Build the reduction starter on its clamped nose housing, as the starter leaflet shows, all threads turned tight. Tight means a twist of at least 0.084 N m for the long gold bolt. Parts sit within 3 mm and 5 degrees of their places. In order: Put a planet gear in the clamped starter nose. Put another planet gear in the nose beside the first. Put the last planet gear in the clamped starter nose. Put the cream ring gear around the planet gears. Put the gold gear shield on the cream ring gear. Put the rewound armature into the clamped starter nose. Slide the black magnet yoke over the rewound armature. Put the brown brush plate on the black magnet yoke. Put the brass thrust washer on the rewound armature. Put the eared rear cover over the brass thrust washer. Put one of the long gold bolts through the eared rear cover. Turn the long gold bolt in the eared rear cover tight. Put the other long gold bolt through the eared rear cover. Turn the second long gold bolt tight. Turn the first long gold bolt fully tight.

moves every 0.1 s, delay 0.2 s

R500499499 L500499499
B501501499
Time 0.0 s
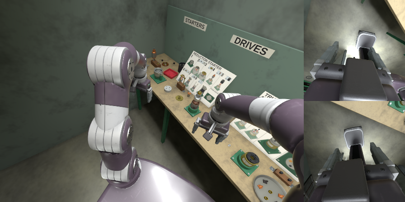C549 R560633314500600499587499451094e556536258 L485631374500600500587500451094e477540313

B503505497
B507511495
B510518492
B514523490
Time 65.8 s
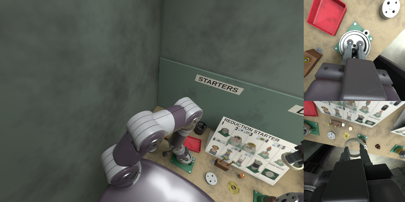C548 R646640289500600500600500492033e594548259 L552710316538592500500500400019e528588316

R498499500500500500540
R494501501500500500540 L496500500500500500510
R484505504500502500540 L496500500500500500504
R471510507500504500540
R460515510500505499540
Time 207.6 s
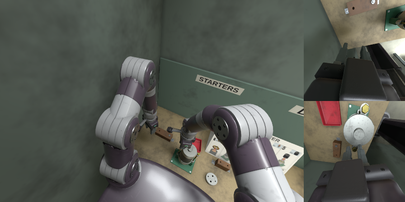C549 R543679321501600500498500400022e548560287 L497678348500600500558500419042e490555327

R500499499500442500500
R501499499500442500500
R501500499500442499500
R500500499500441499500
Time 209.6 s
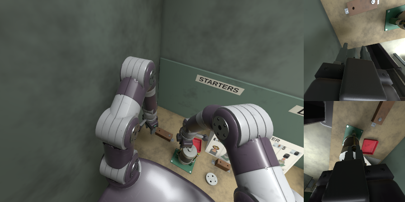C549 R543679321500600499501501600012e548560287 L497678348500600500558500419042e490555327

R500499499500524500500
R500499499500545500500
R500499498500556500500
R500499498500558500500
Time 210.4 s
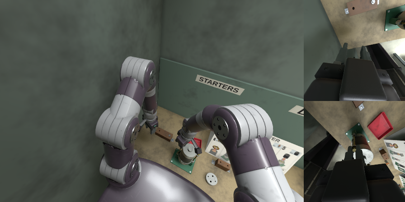C549 R543679320500600499587500549012e548560287 L497678347500600500558500419042e489555327

R500499498500559501500
R500499498500559501500
R500499498500558501500
R500499498500558500500
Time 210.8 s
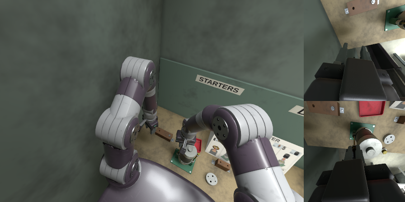C549 R543679320501600500594499467012e547560286 L497678347500600500558500419042e489555327

R500499498500559500500
R500499498501559500500
R500499498501558501500
R500499498501558501500
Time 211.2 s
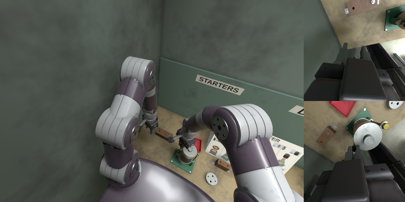C549 R543679320501600499539499408012e548560287 L497678347500600500558500419042e489555327

R500499499500559501500
R500499499500558500500
R500499499500558500500
R500499499500555500500
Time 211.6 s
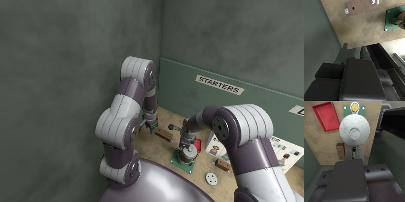C549 R543679320500600499458499409012e548560287 L497678347500600500558500419042e489555327

R500499499501536500500
hold
R500499499500502500500
hold
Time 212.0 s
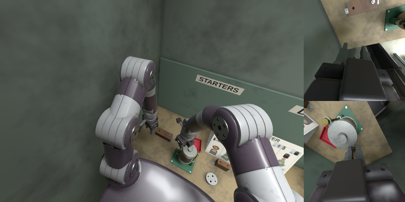C549 R543679321501600500413500451012e548560287 L497678348500600500558500419042e490555327

hold
R500499499500500500510
hold
hold
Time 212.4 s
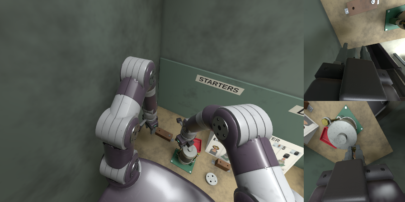C549 R543679321501600499413500452012e548560287 L497678348500600500558500419042e489555327

hold
R500499498500496500500
R500499498500477500500
R500499498500455500500
R501499499500444500500
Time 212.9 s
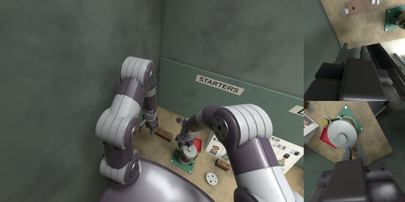C549 R543679321501600499413500450022e548560287 L497678348500600500558500419042e490555327

R501499499500442500500
R500499499500442500500
R500500498500441500500
R500500498500441500500
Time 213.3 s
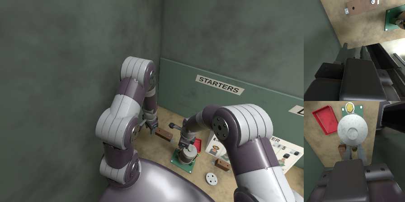C549 R543679321501600499467500406022e548560287 L497678348500600500558500419042e490555327

R500499498500441500500
R500499499500442500500
R500499499500442500500
R501499499500442500500
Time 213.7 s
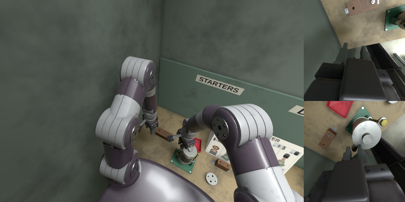C549 R543679320500600499549499413022e548560287 L497678348500600500558500419042e490555327

R501499499500442500500
R500499499500442499500
R500500499500441499500
R500500499500441500500
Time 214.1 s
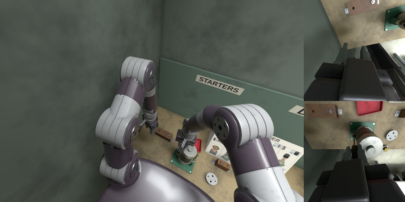C549 R543679321500600500597500477022e548560287 L497678348500600500558500419042e490555327

R500499498500441500500
R500499498500442500500
R500499498500442499500
R501499499500442499500
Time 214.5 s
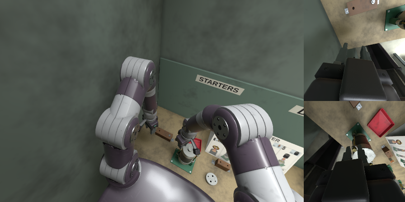C549 R543679321500600500582500557022e548560287 L497678348500600500558500419042e490555327

R500499499500445500500
R500500499500465500500
R500500499500486500500
hold
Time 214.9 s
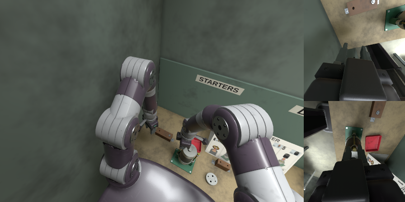C549 R543679321500600499514501599022e548560287 L497678348500600500558500419042e490555327

R501499498500500500478
hold
hold
hold
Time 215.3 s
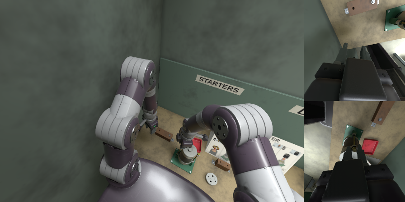C549 R543679321500600499502501600012e548560287 L497678348500600500558500419042e490555327

R500499499500504500500
R500499499500521500500
R500499499501540500500
R500499498501551500500
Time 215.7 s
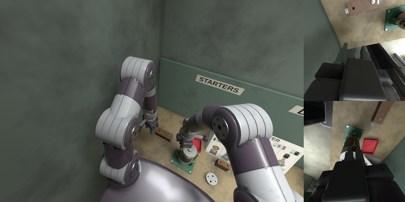C549 R543679321500600499507501600012e548560287 L497678348500600500558500419042e490555327

R500499498500553500500
R500499498500553501500
R500499498500553501500
R500499498500553501500
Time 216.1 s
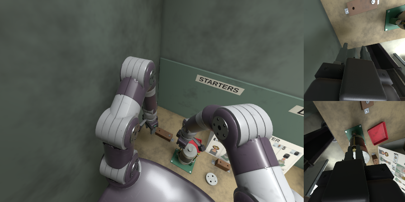C549 R543679320501600499570500571012e548560287 L497678347500600500558500419042e490555327

R500499498500553500500
R500499498500554500500
R500499498500554500500
R500499498500553501500
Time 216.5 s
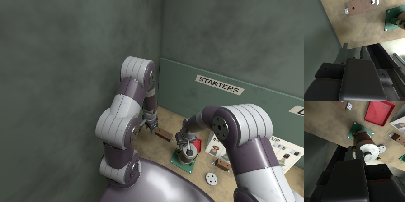C549 R543679320501600500600499503012e548560287 L497678347500600500558500419042e489555327

R500499498501553501500
R500499498501553500500
R500499498500553500500
R500499498500553501500
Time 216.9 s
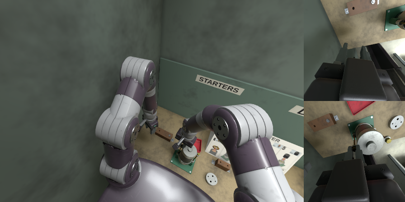C549 R543679320501600500574499433012e548560287 L497678347500600500558500419042e489555327

R500499498500554501500
R500499498500553500500
R500499498500553500500
R500499499500553500500
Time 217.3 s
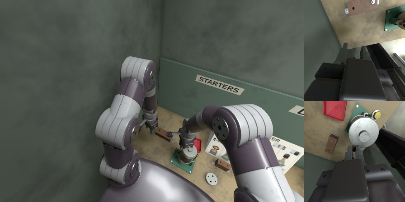C549 R543679320500600499507499400012e548560287 L497678347500600500558500419042e489555327

R500499499501553500500
R500499499501553500500
R500499499501550500500
R500499499500532501500
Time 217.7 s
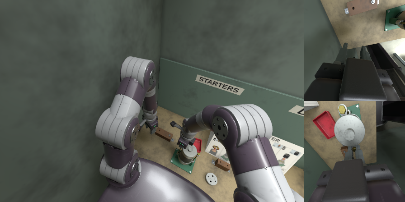C549 R543679321501600499436500423012e548560287 L497678348500600500558500419042e489555327

R500499499500513500500
hold
hold
R500499499501499500510
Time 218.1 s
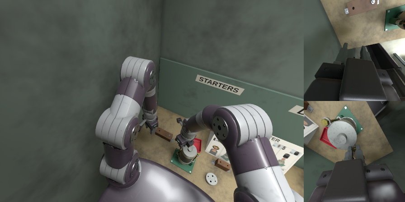C549 R543679321501600499412500453012e548561287 L497678348500600500558500419042e489555327

hold
R500499498500500500500
hold
R500499499500496500500
R500499499500477500500
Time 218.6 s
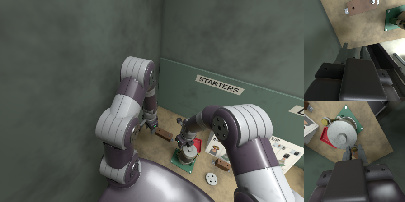C549 R543679321501600499412500452022e548560287 L497678348500600500558500419042e490555327

R500499499500456500500
R501499498500444500500
R501499498500441500500
R500499499500441500500
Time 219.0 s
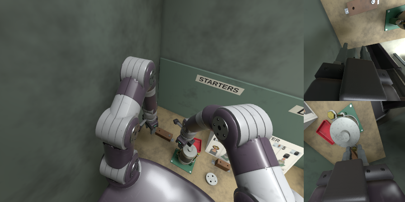C549 R543679321501600499431500427022e548560287 L497678348500600500558500419042e490555327

R500499499500442500500
R500500499500442500500
R500500498500442500500
R500499499500442500500
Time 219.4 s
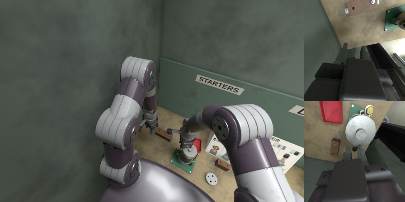C549 R543679321500600500508500400022e548560287 L497678348500600500558500419042e490555327

R500499499500441500500
R501499499500441499500
R501499498500442499500
R500499498500442500500
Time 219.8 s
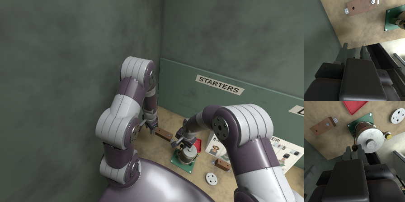C549 R543679321500600500579500439022e548560287 L497678348500600500558500419042e490555327

R500499499500442500500
R500500499500441500500
R500500499500441499500
R500499498500442499500
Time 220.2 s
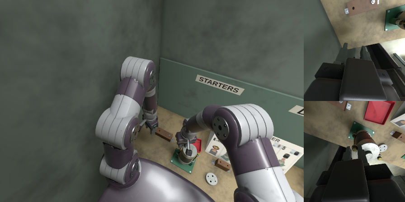C549 R543679321500600500598500518022e548560287 L497678348500600500558500419042e490555327

R500499498500442500500
R500499499500442500500
R501499499500445500500
R501499499500465499500
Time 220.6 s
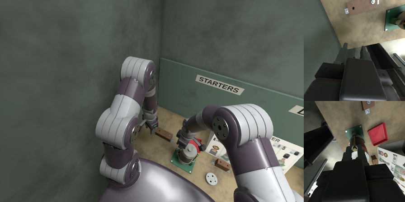C549 R543679320500600500552500585022e548560287 L497678348500600500558500419042e490555327

R500500499500486500500
hold
R500499498500500500478
hold
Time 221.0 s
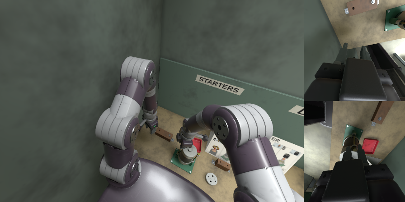C549 R543679321500600499502501600022e548560287 L497678348500600500558500419042e489555327

hold
hold
R501499499500504500500
R501499499500522500500
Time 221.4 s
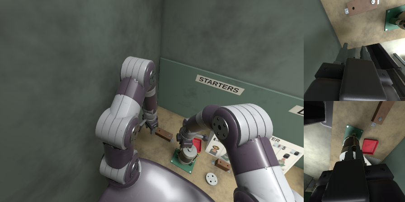C549 R543679320500600499502501600012e548560287 L497678348500600500558500419042e490555327

R501499499501541500500
R500499498501552500500
R500499498500554500500
R500499498500554500500
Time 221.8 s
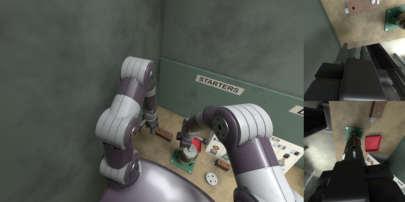C549 R543679321500600499531500595012e548560287 L497678348500600500558500419042e490555327

R500499498500553500500
R500499498500553501500
R500499498500554501500
R500499498500554500500
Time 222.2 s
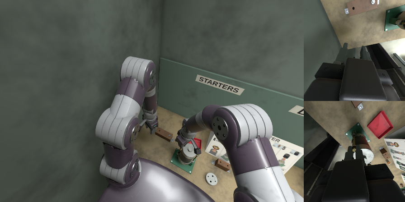C549 R543679320501600499589499546012e547560287 L497678347500600500558500419042e489555327

R500499498500554500500
R500499498501554500500
R500499498501554501500
R500499498500554501500
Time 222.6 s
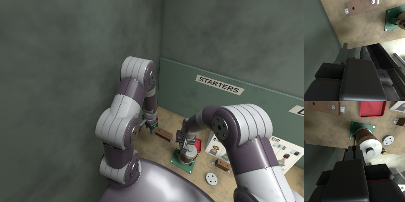C549 R543679320501600499596499472012e547560287 L497678347500600500558500419042e489555327

R500499498500554501500
R500499498500554500500
R500499498500554500500
R500499498500554500500
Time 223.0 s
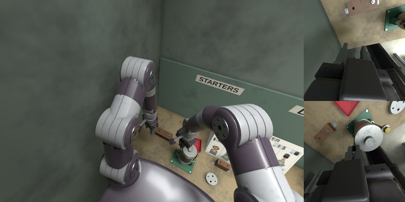C549 R543679320500600499549499413012e548560287 L497678347500600500558500419042e489555327

R500499498501554500500
R500499499501554500500
R500499499501551501500
R500499499500533501500
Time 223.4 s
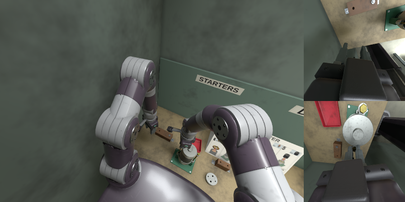C549 R543679320501600499474500403012e548560287 L497678347500600500558500419042e489555327

R500499498500513500500
hold
hold
R500499498500500500513
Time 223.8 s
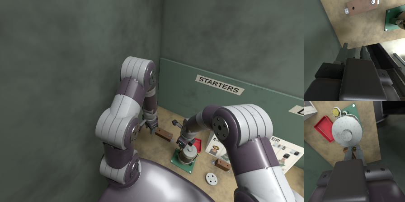C549 R543679321500600499432500426013e548560287 L497678348500600500558500419042e489555327

hold
hold
hold
R501499500500497500500
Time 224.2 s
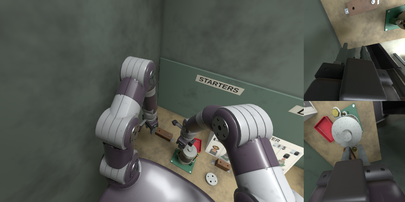C549 R543679320500600499432500426026e548560287 L497678347500600500558500419042e489555327

R501499500500479500500
R500498499500459500500
R500498498500448500500
R500497498500445500500
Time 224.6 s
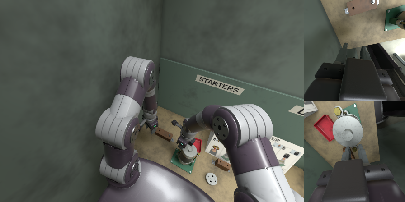C549 R543679321500600499441500419026e548560287 L497678348500600500558500419042e490555327

R500497498500445500500
R500497499500445500500
R500498499500446500500
R500497499500446500500
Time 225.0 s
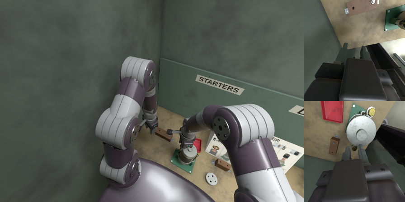C549 R543678320500600499513499401026e548560286 L497678348500600500558500419042e490555327

R500497499500446500500
R501497499500445500500
R501498498500445500500
R500498498500445499500
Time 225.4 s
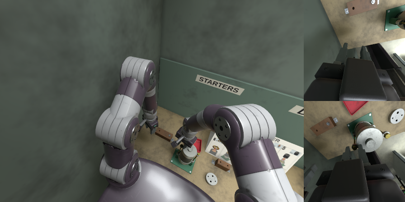C549 R543677321500600499579499439026e548559286 L497678348500600500558500419042e490555327

R500497499500445499500
R500496499500449500500
R502490497500467500500
R504485496500485500500
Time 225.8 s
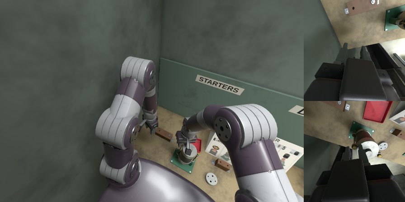C549 R543676321501600499599499513026e548559285 L497678348500600500558500419042e489555327

R508487494500490500500
R511493493500487500500
R513497491500484500500
R514499491500483500500
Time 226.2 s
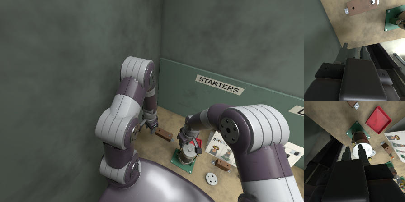C549 R545672320500600500589500546026e549555282 L497678348500600500558500419042e490555327

R515499490500482499500
R516499490500482499500
R515499489500482500500
R515500489500482500500
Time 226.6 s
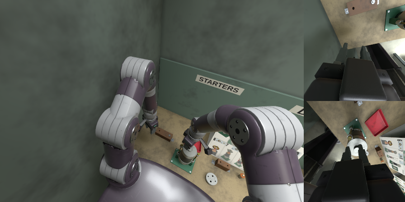C549 R550671316500600500575500566026e552554280 L497678348500600500558500419042e489555327

R515500490500482499500
R516499490500482499500
R515499491501482500500
R514499491500483500500
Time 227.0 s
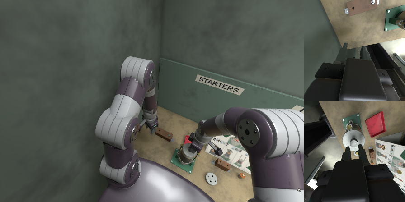C549 R557671313500600500556500583026e556553279 L497678348500600500558500419042e489555327

R512501491500485499500
R509503494500488499500
R505508496500493500500
R504513497500497500500
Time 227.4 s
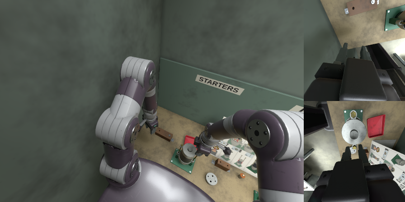C549 R562671309500600500534500594026e559552277 L497678348500600500558500419042e489555327

R502516497
R501514498
R500508498
hold
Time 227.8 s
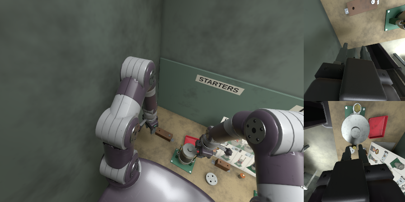C549 R564676308500600500527500596026e561555280 L497678348500600500558500419042e489555327

hold
R499499499500500500474
hold
hold
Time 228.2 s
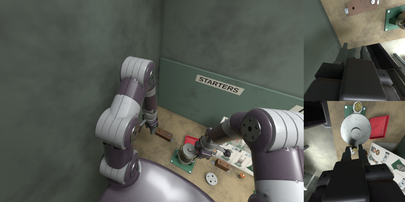C549 R564679308500600500527500596026e561557281 L497678348500600500558500419042e489555327

hold
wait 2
R500500499500523500500
R500500499500546500500
R500500499500556501500
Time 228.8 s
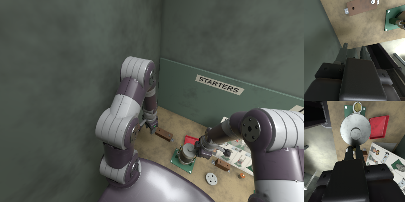C549 R564679308500600500527500596012e560557281 L497678348500600500558500419042e489555327

R500500499500557501500
R500500499500557501500
R500500499500557500500
R500500499501558500500
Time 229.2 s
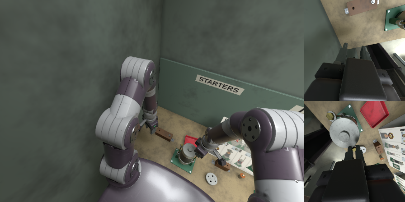C549 R564679308500600500584500554012e561557281 L497678348500600500558500419042e490555327

R500500499501558501500
R500500499501557501500
R500500499500557501500
R500500499500558501500
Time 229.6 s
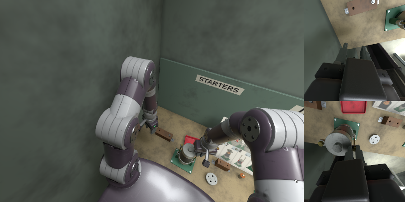C549 R564679308500600500597500475012e561557281 L497678348500600500558500419042e490555327

R500500499500558501500
R501500499500558500500
R501500499500558500500
R500500498501558500500
